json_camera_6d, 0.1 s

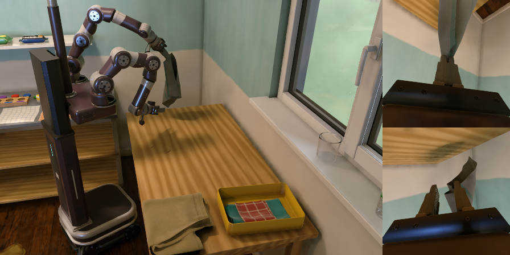R -188 -113 2078, 54 -5 84, -82 -27 51, 33. L -145 -432 2072, 52 50 69, -65 -29 70, 3. Base. Camera 1074, 1 -87 -49
{"right": {"position": [-0.188, -0.113, 2.078], "rotation": [-0.200, 0.963, 0.183, -0.820, -0.267, 0.507], "gripper": 0.033}, "left": {"position": [-0.145, -0.432, 2.072], "rotation": [-0.550, 0.816, -0.179, -0.653, -0.285, 0.702], "gripper": 0.003}, "base": [0.000, 0.000, 0.000]}

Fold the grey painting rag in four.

{"right": {"position": [-0.189, -0.115, 2.078], "rotation": [-0.205, 0.963, 0.176, -0.815, -0.268, 0.514], "gripper": 0.033}, "left": {"position": [-0.145, -0.433, 2.071], "rotation": [-0.466, 0.843, -0.269, -0.709, -0.173, 0.684], "gripper": 0.004}, "base": [0.000, 0.000, 0.000]}
